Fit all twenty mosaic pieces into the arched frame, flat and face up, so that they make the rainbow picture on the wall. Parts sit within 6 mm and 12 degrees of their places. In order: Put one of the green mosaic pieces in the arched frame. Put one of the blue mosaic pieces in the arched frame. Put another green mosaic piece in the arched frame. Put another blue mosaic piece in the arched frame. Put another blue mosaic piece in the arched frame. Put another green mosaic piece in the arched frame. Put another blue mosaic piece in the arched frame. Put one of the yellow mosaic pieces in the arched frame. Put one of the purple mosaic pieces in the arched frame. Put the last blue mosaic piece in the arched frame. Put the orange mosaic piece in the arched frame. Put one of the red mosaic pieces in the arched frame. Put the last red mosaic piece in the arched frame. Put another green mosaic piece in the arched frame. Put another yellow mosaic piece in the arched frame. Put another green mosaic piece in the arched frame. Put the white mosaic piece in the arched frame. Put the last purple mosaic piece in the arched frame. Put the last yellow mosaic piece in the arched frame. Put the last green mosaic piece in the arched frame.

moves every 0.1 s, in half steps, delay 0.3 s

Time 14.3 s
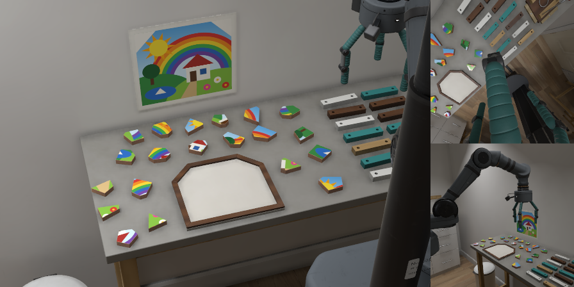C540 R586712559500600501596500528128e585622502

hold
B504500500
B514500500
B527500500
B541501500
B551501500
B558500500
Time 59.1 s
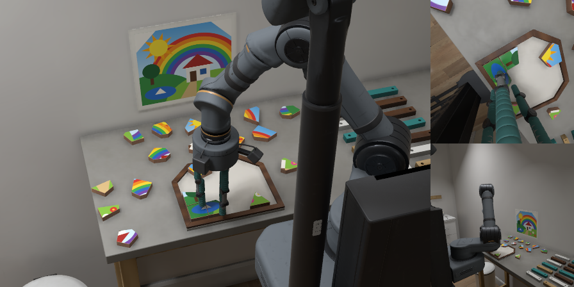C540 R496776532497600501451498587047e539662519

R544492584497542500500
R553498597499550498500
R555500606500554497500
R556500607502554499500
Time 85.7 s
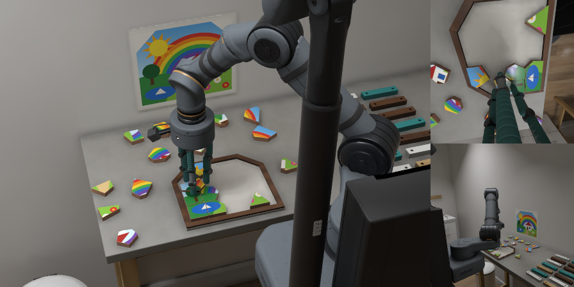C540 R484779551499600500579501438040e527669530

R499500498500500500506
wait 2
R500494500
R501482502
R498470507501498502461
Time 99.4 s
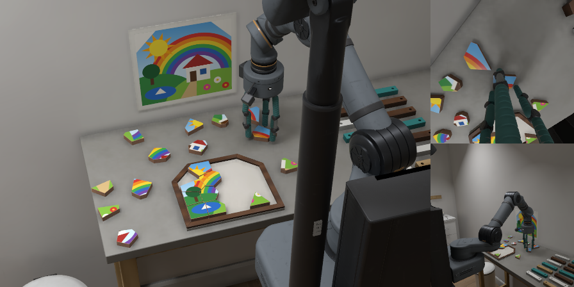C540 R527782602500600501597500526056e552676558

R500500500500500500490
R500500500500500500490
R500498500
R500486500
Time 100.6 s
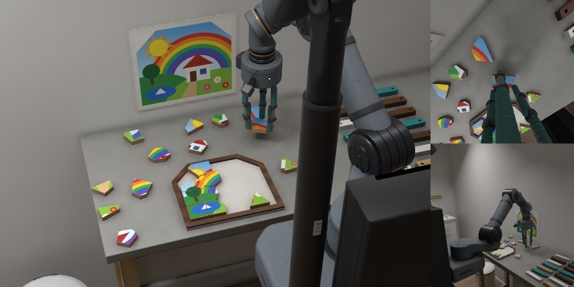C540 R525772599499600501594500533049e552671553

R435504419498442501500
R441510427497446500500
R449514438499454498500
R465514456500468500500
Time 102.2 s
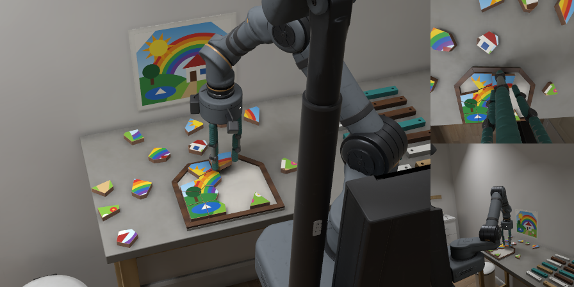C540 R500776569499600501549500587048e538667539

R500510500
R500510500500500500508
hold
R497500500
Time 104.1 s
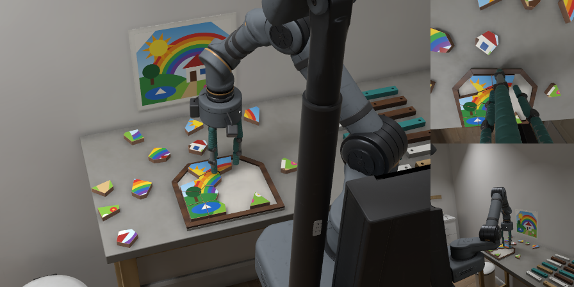C540 R500778569499600500550500586055e537668540

R429482525500468500500
R405496535502458499500
R389506541502448499500
R387516540500448500500
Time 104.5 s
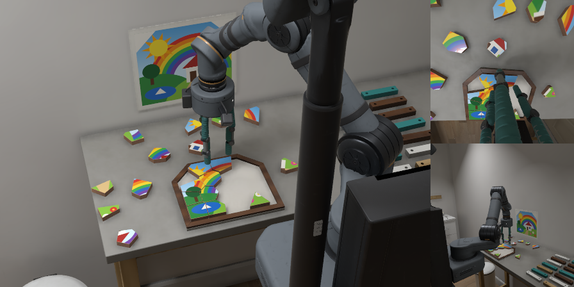C540 R493771572499600500541500591055e535667539

R395524538501452502500
R417526530501462502500
R446522520501476502500
R472514511504486502500
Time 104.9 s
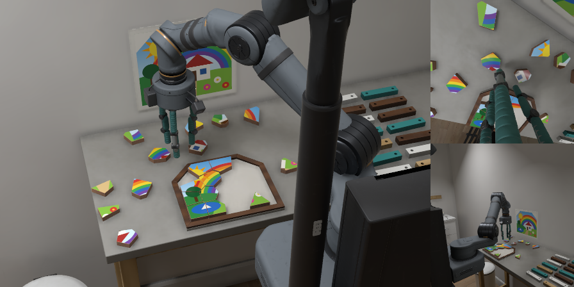C540 R471773580500600499506501600055e517678545

R490506506
R498502501501500502500
hold
hold
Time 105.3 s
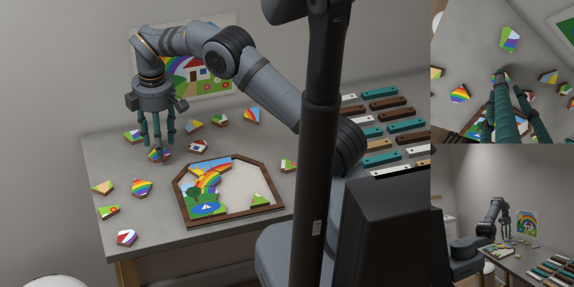C540 R460777583500600500488500599055e506688548

R500508500
R500516500
R502518499
R500516500
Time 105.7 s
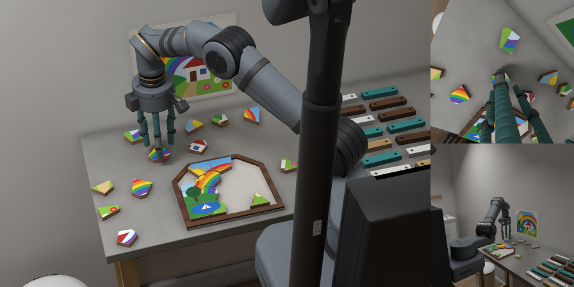C540 R460777584500600501489499599055e506688548

R500510500
R500506500500500500460
R500504500500500500460
R500502500500500500460
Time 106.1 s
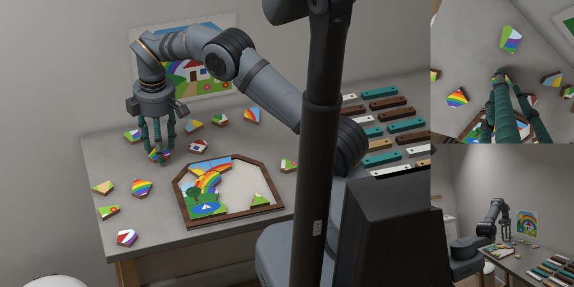C540 R461781584500600501489499599055e505689548

R500500500500500500460
R500500500500500500460
R500500500500500500460
R500500500500500500490
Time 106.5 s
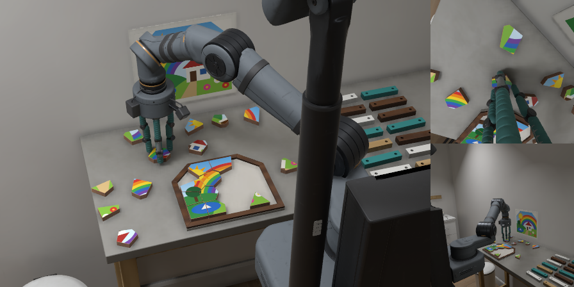C540 R460782583500600501489499599045e505690548

R500500500500500500490
R500496500500500500490
R500486500
R500472500
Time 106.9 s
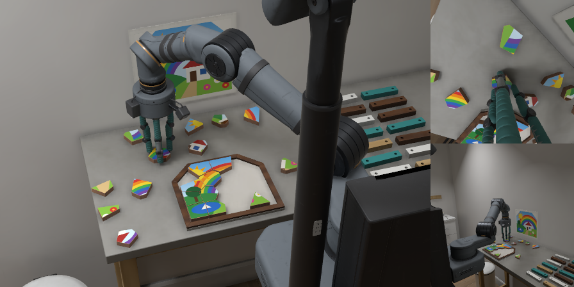C540 R460782583500600500489499599044e505690548

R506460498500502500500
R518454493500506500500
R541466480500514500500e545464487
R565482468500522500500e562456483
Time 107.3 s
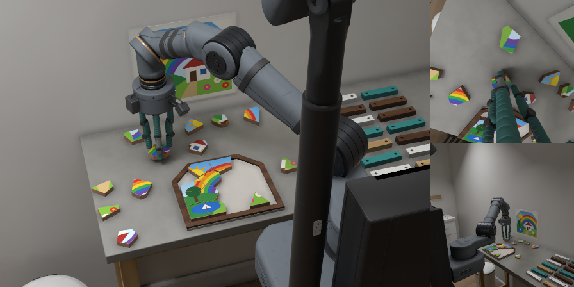C540 R461778584499600501489499599043e506688548

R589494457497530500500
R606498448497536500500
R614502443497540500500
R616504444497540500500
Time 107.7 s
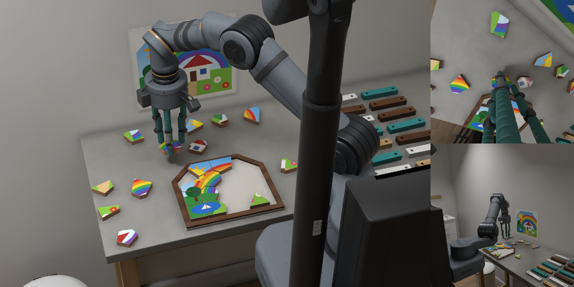C540 R471772579499600502502498600043e514680545

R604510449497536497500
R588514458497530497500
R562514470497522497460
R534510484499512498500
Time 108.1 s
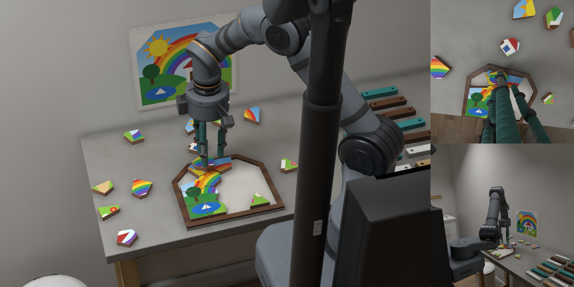C540 R495772567498600502531499595043e534667538

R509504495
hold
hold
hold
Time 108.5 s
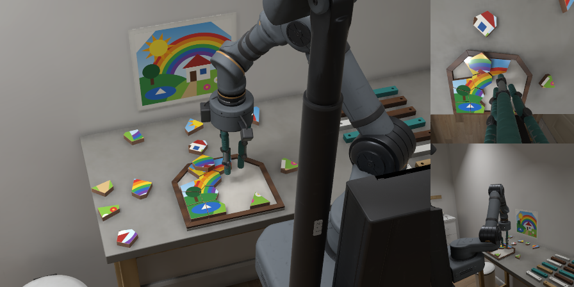C540 R506775561499600501543499590026e544663534

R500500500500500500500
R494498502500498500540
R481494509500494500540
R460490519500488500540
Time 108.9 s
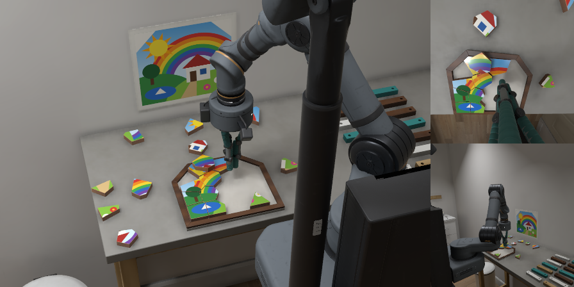C540 R506775562499600501543500590002e544663534

R434488531500480500540
R430492532500476500538
R444496525500482500500
R468496515500490500500
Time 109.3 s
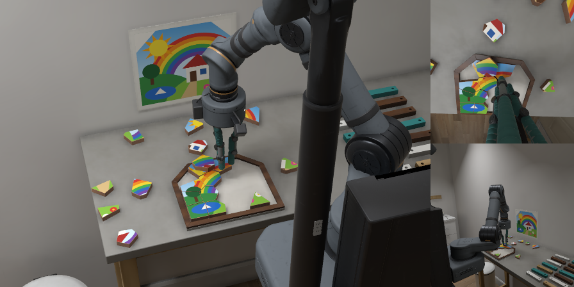C540 R500773564499600501537500593022e541664535

R487498506
R497500503
hold
hold
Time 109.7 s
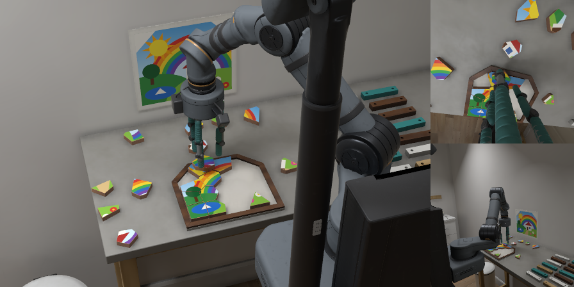C540 R490772569500600500526500596056e532668539

R500508500
R500516500
R500520500
R500516500
R502510499
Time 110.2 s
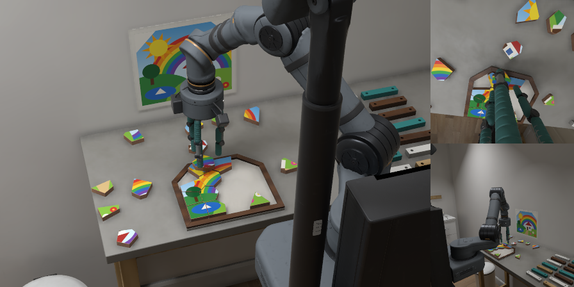C540 R489773569499600500526500596056e531669539

R501506502
hold
hold
R500500500501500502460
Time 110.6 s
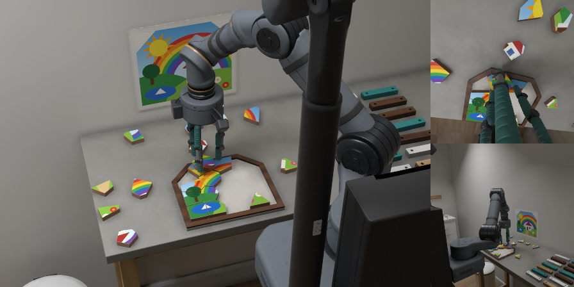C540 R489776569499600500526500596056e530670540

R500500497500500500460
R502500499500500500460
R500500500500500500460
R500500500500500500460
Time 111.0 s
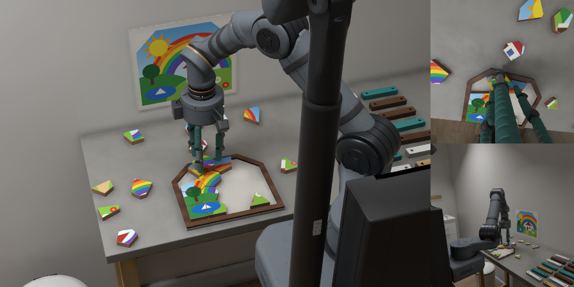C540 R489777569499600501526500596056e531670540

R500500500500500500460
R500500500500500500460
hold
hold
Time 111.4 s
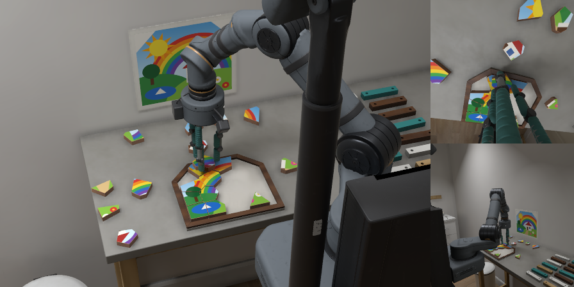C540 R490776569499600501526500596044e531670540

R500494500
R500486500
R500480500
R500478500
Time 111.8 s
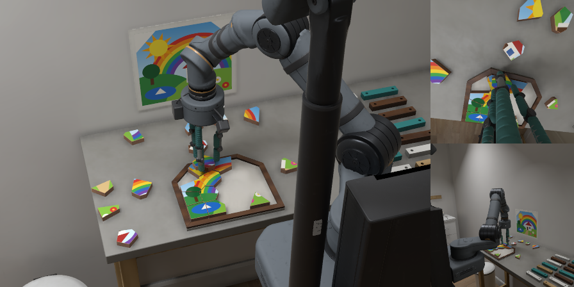C540 R490776569499600501526500596044e531670540

R506484498
R513492494500504500500
R532500485500510500500
R548504476500516500500
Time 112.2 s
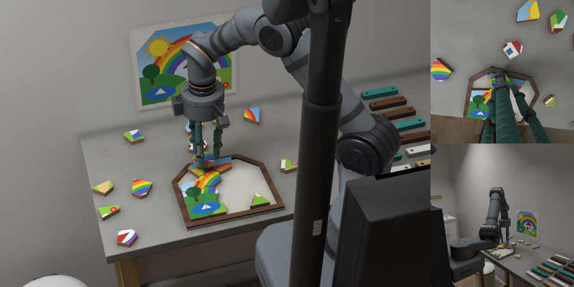C540 R490773569499600501526500596044e532669539

R560508472500518500500
R563512469499520498500
R548514476499516498500
R529510485499510498500
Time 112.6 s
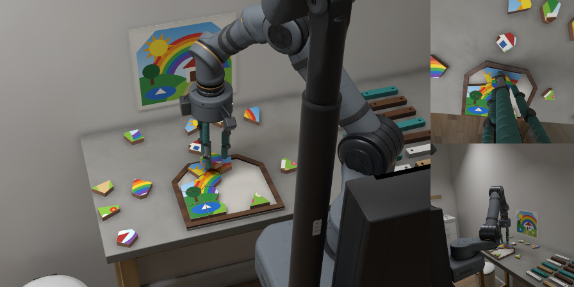C540 R496772566499600501533499594044e537666536

R513506494
R504502499
hold
hold
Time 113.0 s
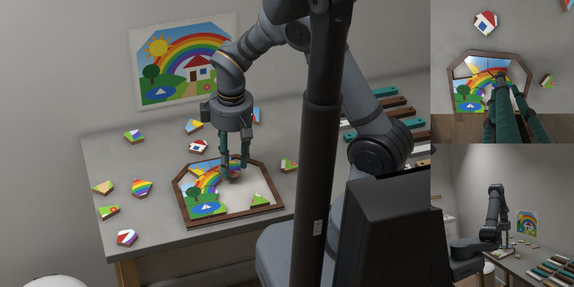C540 R506775561499600501544499590044e543663534

hold
R497504500
R497508500
R498508501
R500508500
R500508500
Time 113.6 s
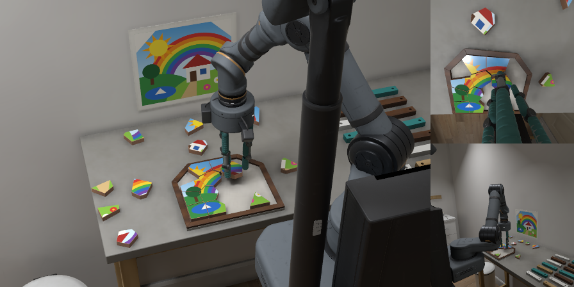C540 R507775561500600501544500590044e543663534

R500510500501500502508
R500510500
R500506500
hold
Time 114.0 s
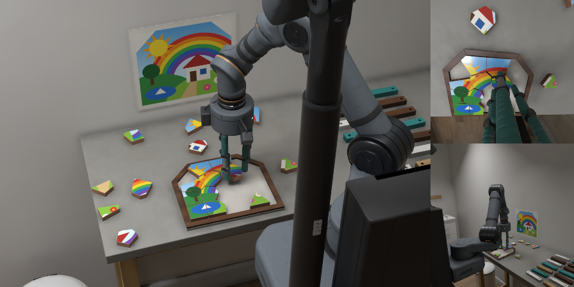C540 R506777561500600501544500590044e542664534

hold
R500500500
hold
hold
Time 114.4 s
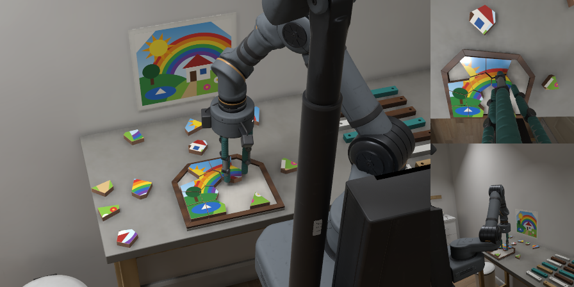C540 R506779561499600501544499590044e542665535

hold
R500500500499500498510
R500500500499500498505
hold
hold
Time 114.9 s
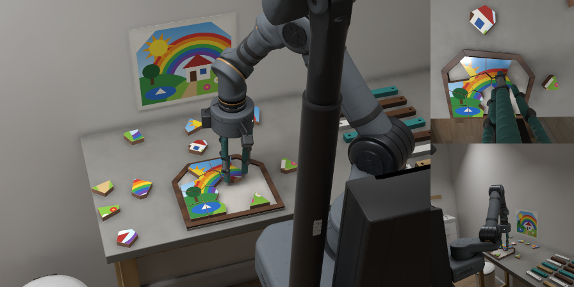C540 R506779561499600501544499590046e542665535

R500494500
R500484500
R498472507500498500500
R492462518500492500500
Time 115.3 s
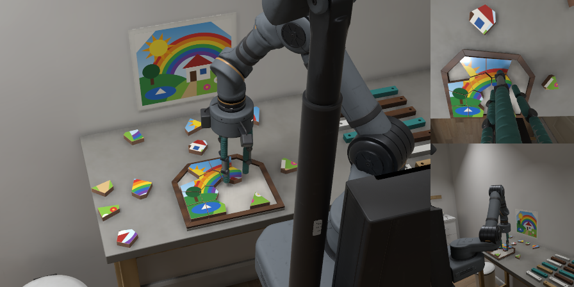C540 R506779561500600501544500590049e542665535

R480466541500480500497
R466480567500466500500
R454494590500454500500
R446500608500444500500
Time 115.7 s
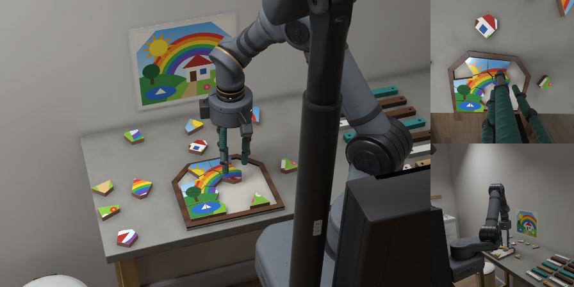C540 R505772564499600501540500592049e543663534

R442504617500440500500
R441508621503440500500
R443516614504442502500
R449526603503448500500
